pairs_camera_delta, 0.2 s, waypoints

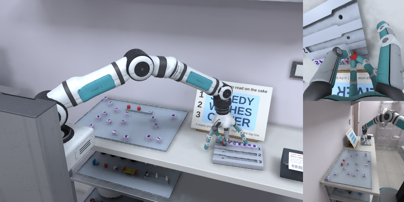R 334 182 1449, 14 90 42, -6 -42 91, 14, tips 0 -15 146, 89 -29 145, 9 12 146, -9 12 146, -89 -29 145. Base. Camera 860, -2 -89 -45

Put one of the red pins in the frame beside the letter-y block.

position x=-1 y=+4 z=+2 grip=-14 thumb thumb_x=+0 thumb_y=+12 thumb_z=-7 index index_x=+1 index_y=+0 index_z=-1 middle middle_x=-7 middle_y=-10 middle_z=-6 ring ring_x=+8 ring_y=-10 ring_z=-6 little little_x=-1 little_y=+0 little_z=+0 | base forward=+0 left=+0 turn_left=+0.0
